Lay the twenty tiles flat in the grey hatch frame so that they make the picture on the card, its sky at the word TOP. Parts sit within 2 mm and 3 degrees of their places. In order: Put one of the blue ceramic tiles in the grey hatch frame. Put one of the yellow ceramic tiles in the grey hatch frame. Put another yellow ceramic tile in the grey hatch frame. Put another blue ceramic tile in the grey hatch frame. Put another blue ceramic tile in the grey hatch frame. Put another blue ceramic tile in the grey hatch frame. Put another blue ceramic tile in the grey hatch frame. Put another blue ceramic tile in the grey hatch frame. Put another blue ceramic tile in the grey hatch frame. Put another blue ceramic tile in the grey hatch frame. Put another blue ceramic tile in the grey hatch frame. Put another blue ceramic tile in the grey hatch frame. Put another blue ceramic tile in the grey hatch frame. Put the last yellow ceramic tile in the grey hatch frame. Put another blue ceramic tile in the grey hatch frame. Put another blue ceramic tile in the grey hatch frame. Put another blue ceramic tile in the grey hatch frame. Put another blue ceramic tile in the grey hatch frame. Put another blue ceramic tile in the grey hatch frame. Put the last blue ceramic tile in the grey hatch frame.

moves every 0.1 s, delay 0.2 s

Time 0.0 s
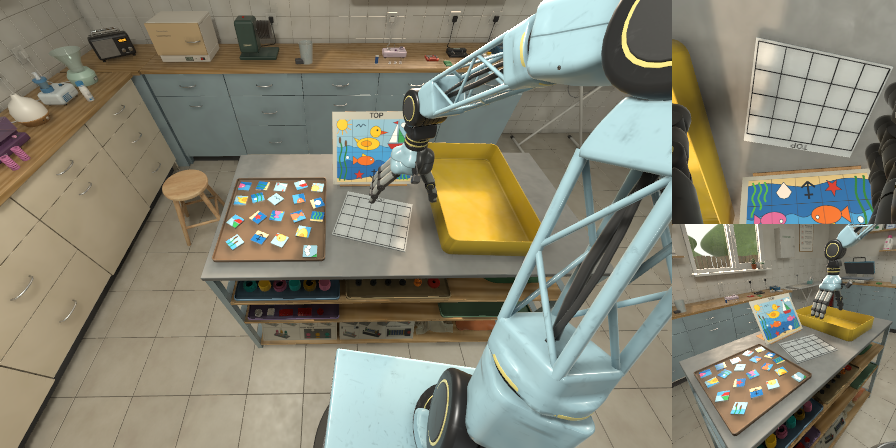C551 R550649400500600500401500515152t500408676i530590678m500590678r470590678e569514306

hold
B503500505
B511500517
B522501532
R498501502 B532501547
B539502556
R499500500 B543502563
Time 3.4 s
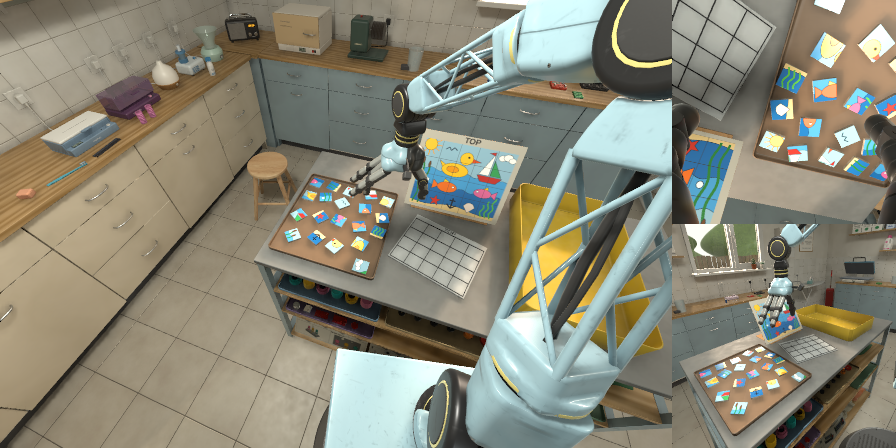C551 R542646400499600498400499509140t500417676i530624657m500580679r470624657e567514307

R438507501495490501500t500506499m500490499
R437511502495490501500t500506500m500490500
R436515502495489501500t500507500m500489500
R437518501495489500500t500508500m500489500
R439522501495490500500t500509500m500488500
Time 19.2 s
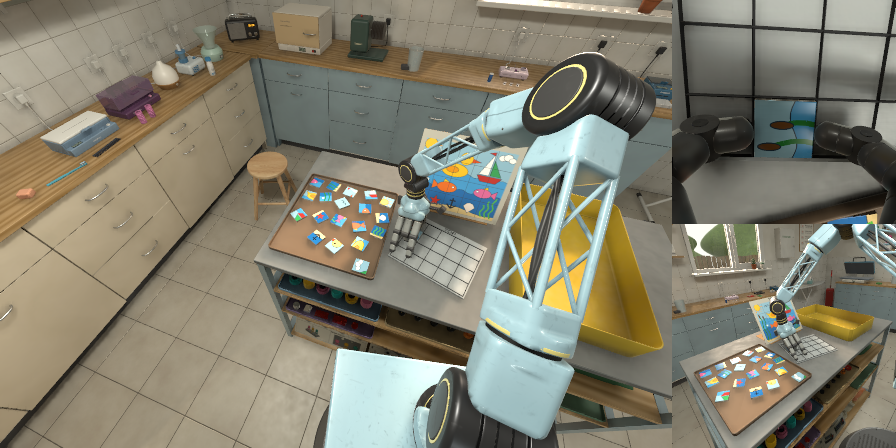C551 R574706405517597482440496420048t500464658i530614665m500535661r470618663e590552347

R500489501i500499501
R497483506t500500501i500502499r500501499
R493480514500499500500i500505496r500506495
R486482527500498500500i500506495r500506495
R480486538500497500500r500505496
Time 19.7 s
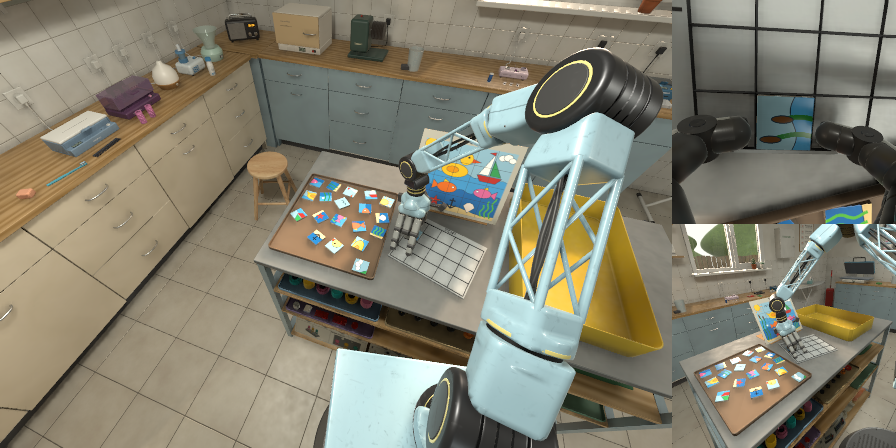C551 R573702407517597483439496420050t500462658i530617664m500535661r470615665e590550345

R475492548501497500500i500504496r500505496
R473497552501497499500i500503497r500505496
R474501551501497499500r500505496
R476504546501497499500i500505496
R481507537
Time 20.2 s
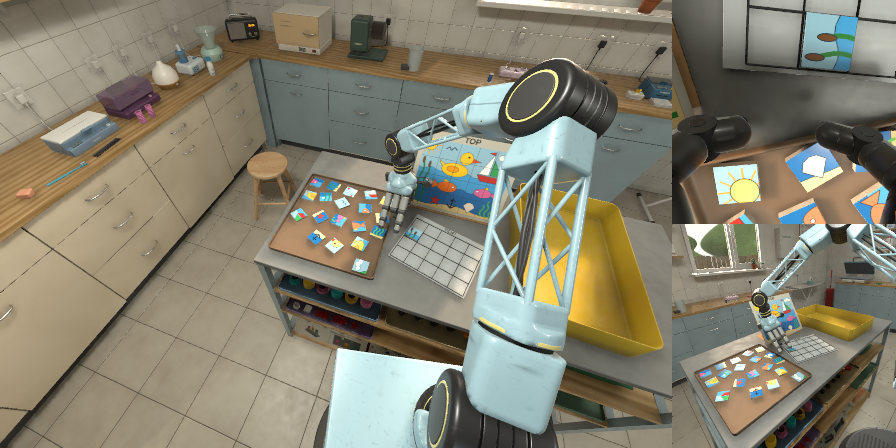C551 R563695428518597484443497418050t500462659i530621660m500535661r470622660e583558354

R486511527502498500500i500503497
R492514516r500502498
R497513507
R499508502
Rr500503497
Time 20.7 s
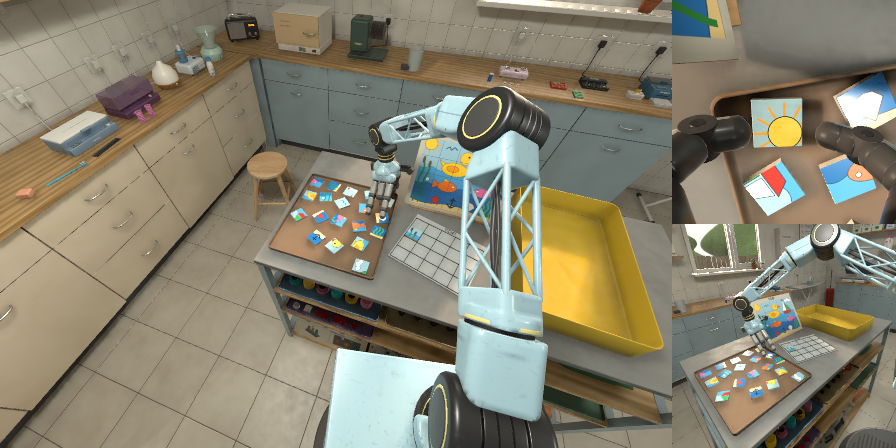C551 R554700446519597485446497416050t500462659i530624657m500535661r470623659e575572364

R500500500
hold
R500499500
R500494499
R499490498500502500500
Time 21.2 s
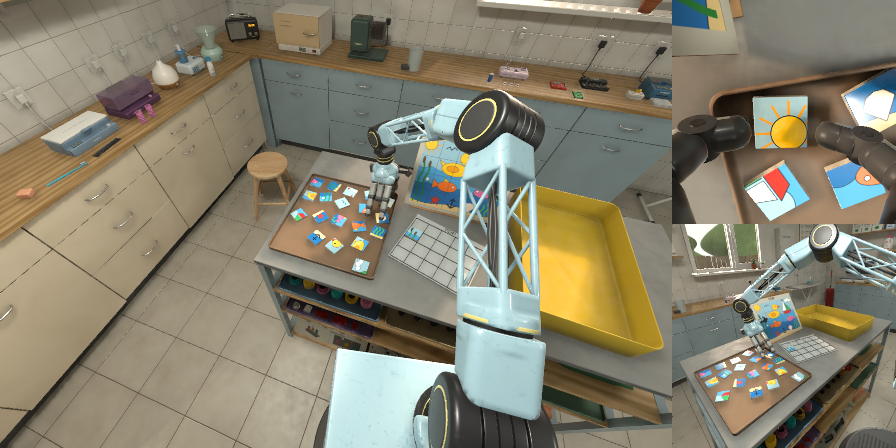C551 R553702446519597486447498416050t500462659i530625657m500535661r470622659e574573365

R496490494500508499500
R495493490500515499500
R498495485501521499500
R505496480501526499500
R514497479501531498500
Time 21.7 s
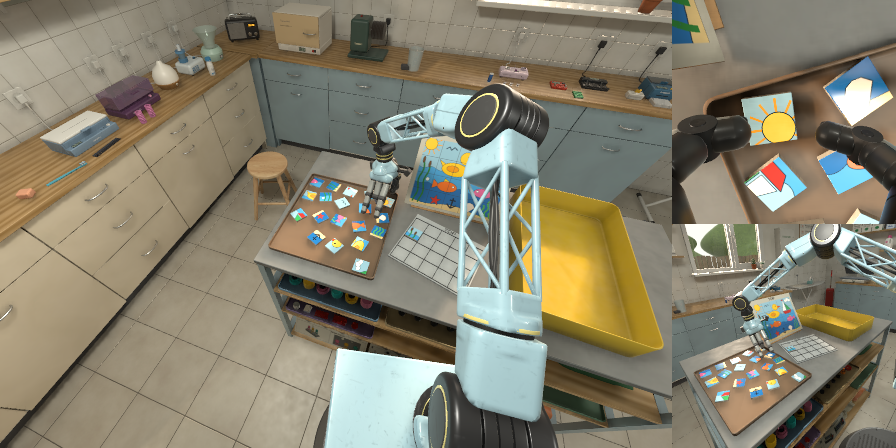C551 R552698443518597484434499425050t500462659i530625657m500535661r470622659e574570363

R520498482501533498500e513489491
R524500483500534498500
R527500485500535499500
R527500486500535498500
R527500487500534498500
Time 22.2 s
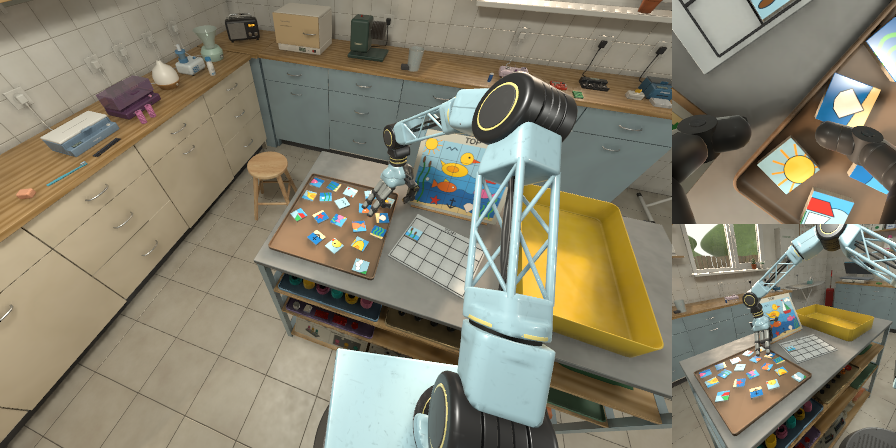C551 R560697433509597478403504476050t500462659i530625657m500535661r470622659e577563358

R525500489499531498500
R524500491499528499500
R519502493499523499500
R515503494499517499500
R508505496499510499500
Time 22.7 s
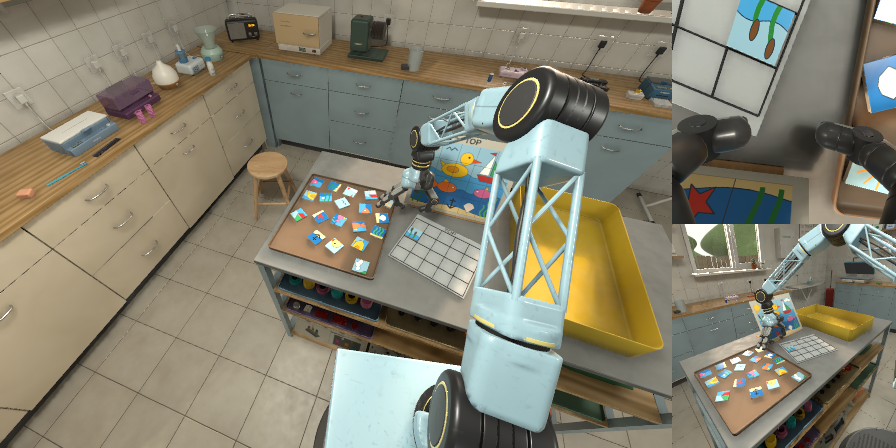C551 R574697427498597475406507534050t500462659i530625657m500535661r470622659e584559354

R505507498500505500500
R502505499500502500500
hold
hold
hold
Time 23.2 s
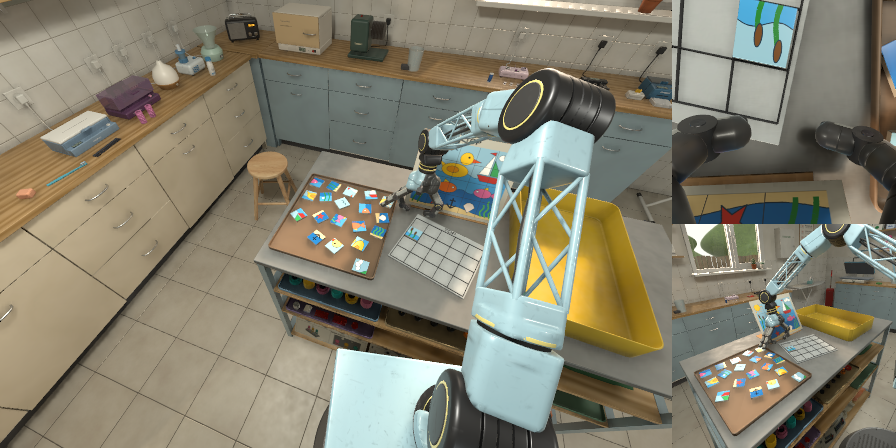C551 R577700425495597475412508547050t500462659i530625657m500535661r470622659e586559354

R500506500
R500512500
R500511501
R500505500
R499502498r500502498
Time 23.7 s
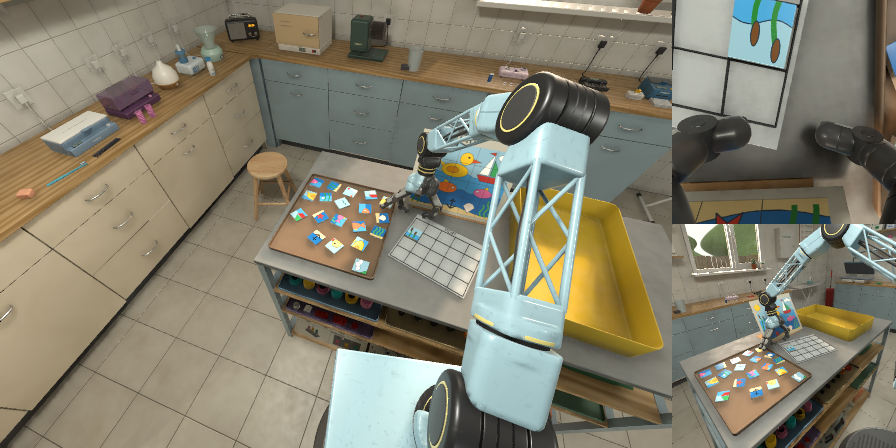C551 R577703425496597474412508547050t500462659i530625657m500535661r470623659e586561355

R496502496
R493501494r500502498
R491500492r500499500
R493500494499500499500
R495500496
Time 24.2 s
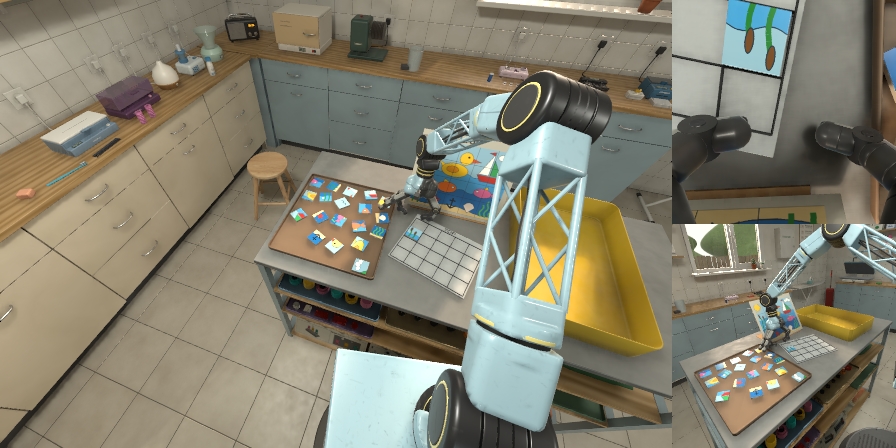C551 R575704424495597476412507547050t500462659i530625657m500535661r470624657e586560354

R498497497r500499500
R499492498499499499500r500499500
R496489500499494499500r500501499
R490488502500487500500r500507494
R484490504500480501500r500506495
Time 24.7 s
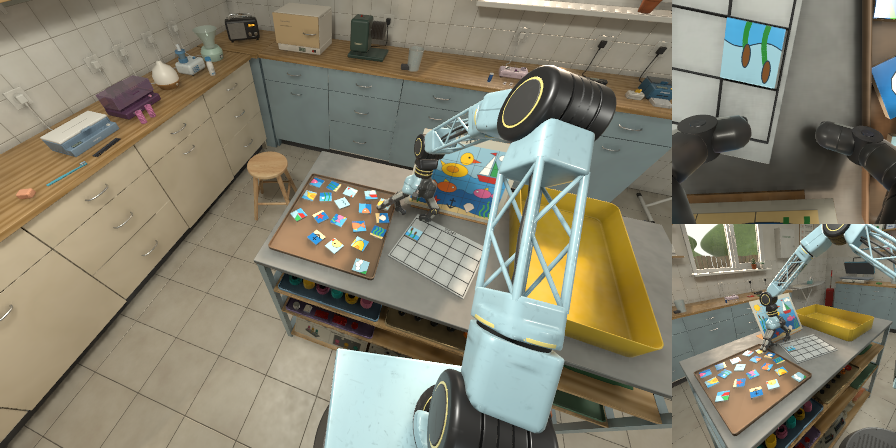C551 R573701422495597475412508546050t500462659i530625657m500535661r470617663e585558353

R480493505500474502500
R476496508500468502500r500504496
R475498511500465503500
R476499514500465503500
R479500516500465503500r500504496
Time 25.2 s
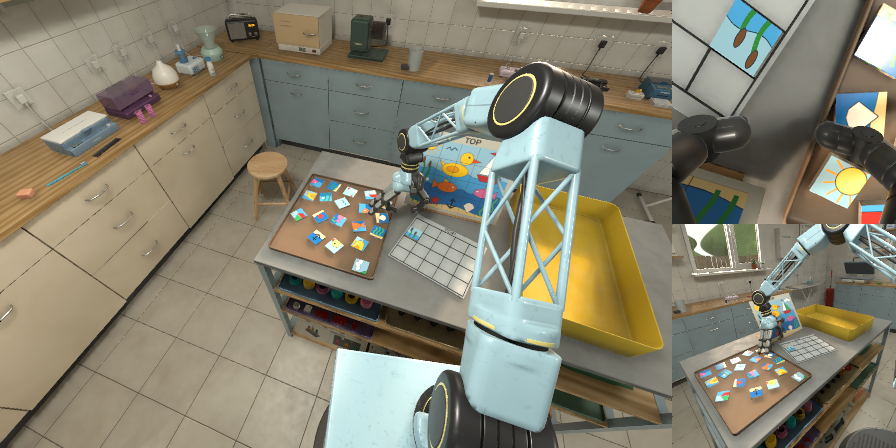C551 R563697425504597475400504501050t500462659i530625657m500535661r470622660e581557354

R481500520500464502500r500503497
R484500522499465502500
R487502523499467502500
R491504522499469502500
R494505518499474501500r500503497
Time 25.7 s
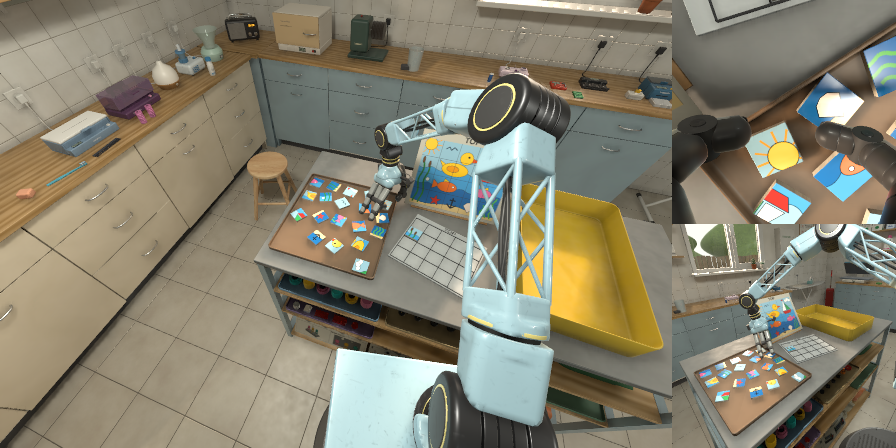C551 R554697436514597480421499439050t500462659i530625657m500535661r470621661e577564359

R497506514499480501500
R498509510500486500500
R499510506500492500500r500503497
R499506502
R500502500501499500500r500503497
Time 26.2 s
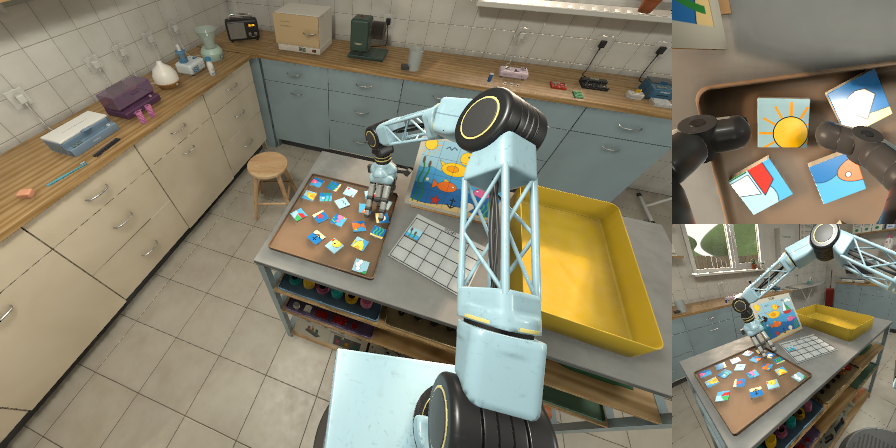C551 R551701444519597484451496413050t500462659i530625657m500535661r470619662e574572364

Rr500506494
hold
R500501500
R500506499500502500500
R500511499
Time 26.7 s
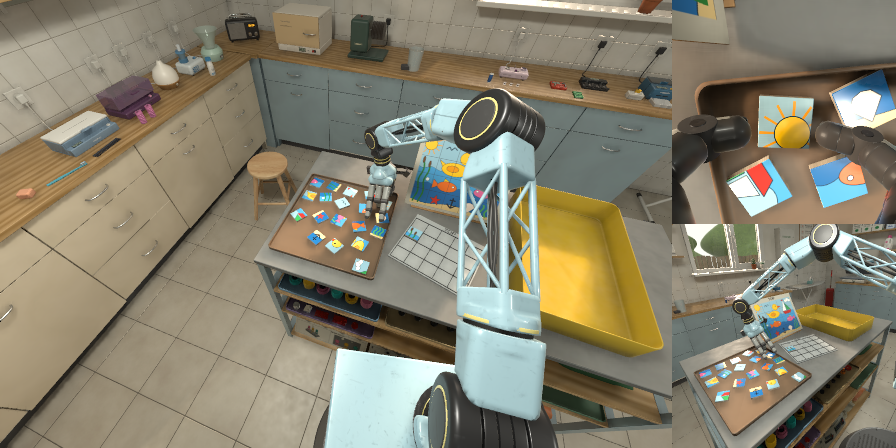C551 R551702444519597485452496412050t500462659i530625657m500535661r470618662e574572364

R500511499500502500500
R499507500500501500500t500502499m500498499
R499503500t500505499m500495499
R500502500
hold
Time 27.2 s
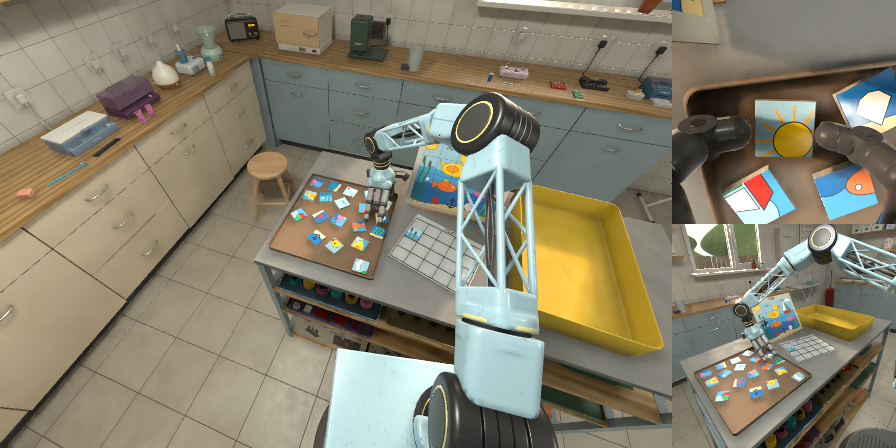C551 R551706444519597485450496413048t500463659i530625657m500534661r470619662e574575366

Rm500496500
Rt500503500m500499500
Ri500497503m500497499r500504497
Rt500504499i500495505r500502498
Rt500503499i500494505r500501499
Ri500497502
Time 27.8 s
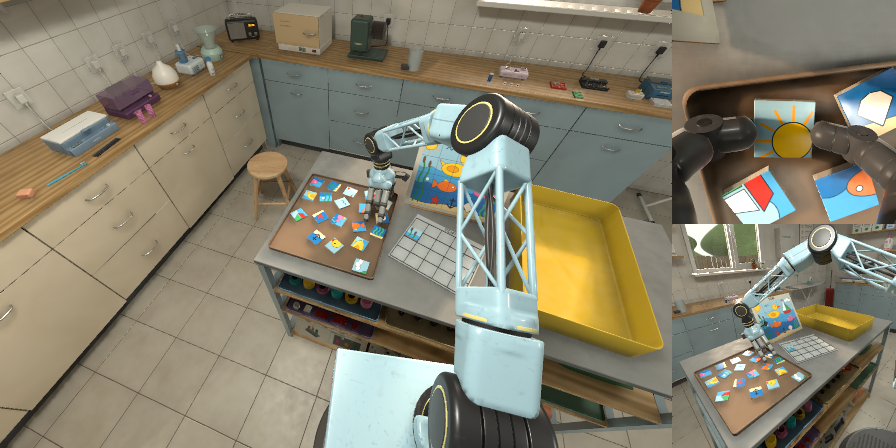C551 R551707444519597485450496413041t500467658i530624658m500531661r470620661e574575366

R500496500r500496503
R500490499500501500500
R501484496500505500500
R503481491500510500500i500505496r500498502e507487492
R507483485500518500500
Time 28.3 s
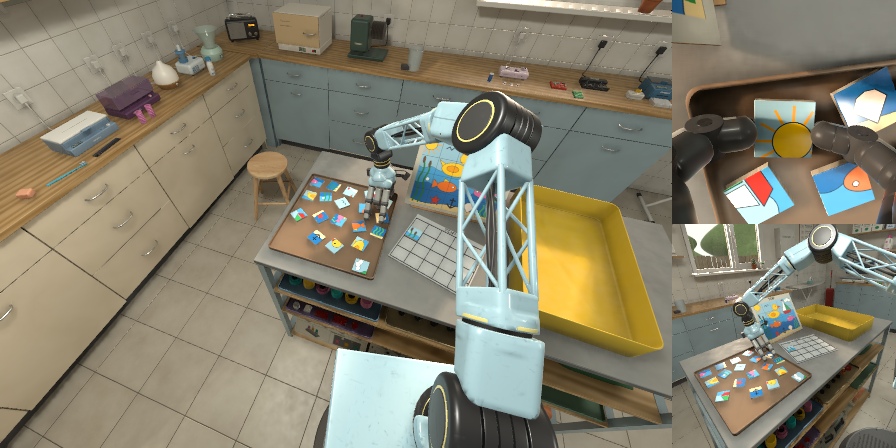C551 R551704444519597484449496414041t500467658i530615665m500531661r470617663e574574365

R511487479500526500500
R514491476499532501500r500501499
R516495474499535501500
R520498474499536500500
R523499475499537500500r500499500
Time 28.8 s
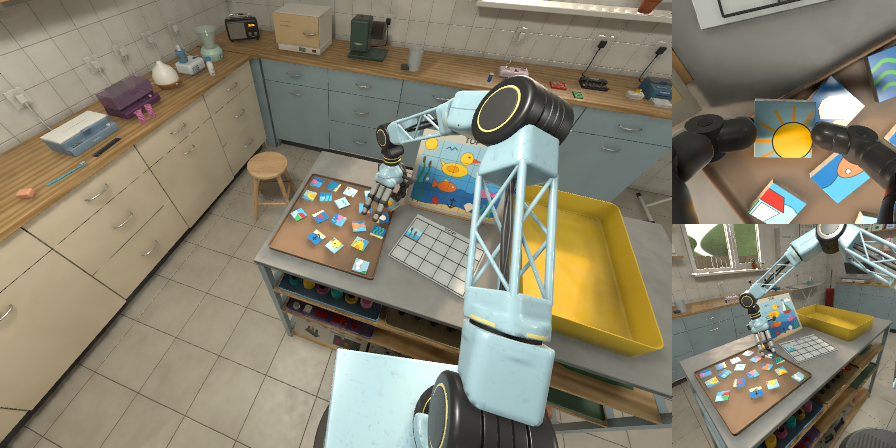C551 R556697434510597478417496444041t500467658i530617664m500531661r470617664e579565359

R525500478500537501500
R528500481500536501500
R529500483499536501500
R529501486499535501500
R527504489499531500500
